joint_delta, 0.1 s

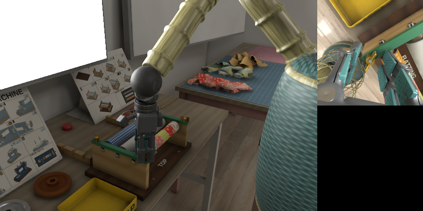R joints 138 -7 60 111 -44 -49 38, 477 254 893, 0 0 -100, 74 -67 0, 42. Torso joints 501. Base. Camera 19 851 1394, 52 -75 -41, -81 -58 4

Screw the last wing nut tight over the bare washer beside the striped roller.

R445530543501420453266500 B500500500
